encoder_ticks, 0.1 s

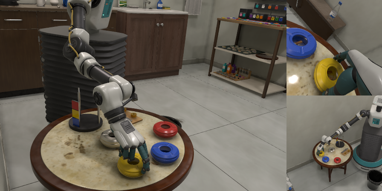R joints 40 42 49 42 -44 -6, 548 -639 539, 2 -1 -100, 92 -38 2, 91, tips 15 -4 125, 24 102 125, 6 102 126, -10 40 63, -21 39 57. Torso joints 138. Base. Camera 769 -1250 1030, -29 88 -38, 94 34 6
2508,2530,2605,2521,1543,1981,91,15,-4,125,24,102,125,6,102,126,-10,40,63,-21,39,57,138,0,0,2048

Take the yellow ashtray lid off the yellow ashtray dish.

2481,2545,2647,2526,1530,2008,76,15,19,126,23,88,128,6,90,127,-10,40,61,-20,40,54,138,0,0,2048
